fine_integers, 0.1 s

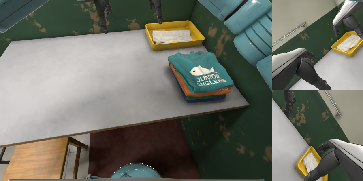R 723 -80 233, 16 -16 -98, 97 22 12, 93, tips 15 -7 124, 22 101 126, 4 101 126. L 665 111 233, 16 -16 -97, -99 3 -16, 93, tips 15 7 124, 21 -101 126, 4 -101 125. Base. Head 0 56. Camera 185 1 460, 56 0 -83, 0 -100 0
72334,-7997,23336,18397,22667,-364,9341,1480,-718,12439,2153,10139,12556,374,10107,12560,66476,11106,23309,-21558,22557,-3528,9346,1476,738,12446,2068,-10079,12563,383,-10136,12506,0,0,0,6,9798

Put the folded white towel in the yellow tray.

72425,-8083,23275,18403,22673,-346,9303,1489,-709,12442,2145,10055,12556,381,10070,12556,66556,11023,23258,-21559,22560,-3504,9339,1482,741,12461,2061,-10071,12566,384,-10141,12501,-3939,422,415,7,9784
